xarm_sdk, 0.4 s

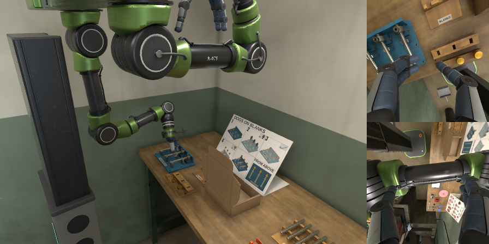R 260 -219 1630, 0 0 -100, 100 0 0, 126, tips 0 -75 146, 12 74 147, -12 74 147. L 444 181 995, 21 -5 -98, -58 -81 -8, 33, tips 0 26 145, 12 -24 147, -12 -25 146. Base. Camera -189 -737 1642, 55 74 -39, 80 -60 0
right.set_servo_cartesian([260.2, -218.9, 1630.4, 179.9, 0.0, 90.0])
right.set_gripper_position(850)
right.move_thumb(0.0, -74.8, 145.6)
right.move_index(11.5, 73.6, 146.7)
right.move_middle(-11.5, 73.6, 146.7)
left.set_servo_cartesian([444.2, 181.3, 995.3, -175.2, -11.6, -36.4])
left.set_gripper_position(223)
left.move_thumb(0.0, 25.6, 145.5)
left.move_index(11.5, -24.5, 146.5)
left.move_middle(-11.5, -24.7, 146.3)
base.move(0.0, 0.0, 0.0)

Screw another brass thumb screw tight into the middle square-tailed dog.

right.set_servo_cartesian([261.4, -219.3, 1630.2, 179.9, -0.1, 90.0])
left.set_servo_cartesian([397.9, 118.0, 993.3, -180.2, 2.5, 16.3])
left.set_gripper_position(225)
left.move_thumb(0.0, 26.4, 145.5)
left.move_index(11.5, -24.7, 146.5)
left.move_middle(-11.5, -24.7, 146.4)
base.move(-0.1, 0.0, 0.0)
